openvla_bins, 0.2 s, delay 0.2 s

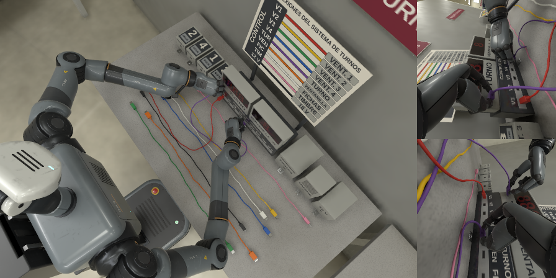R 142 -64 1192, 59 -23 77, -37 -93 1, 5, tips 14 31 123, 25 59 124, 6 45 63, -14 43 56. L 49 -213 1138, 58 -17 79, -75 -49 45, 6, tips 13 -29 123, 24 -57 124, 6 -45 63, -14 -43 57. Base. Camera 1982, 0 -30 -95

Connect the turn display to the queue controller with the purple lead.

131 127 130 130 128 130 0 128 128 128 128 128 128 128 128 128 128 128 128 130 126 130 128 129 127 0 128 128 128 128 128 128 128 128 128 128 128 128 128 128 128
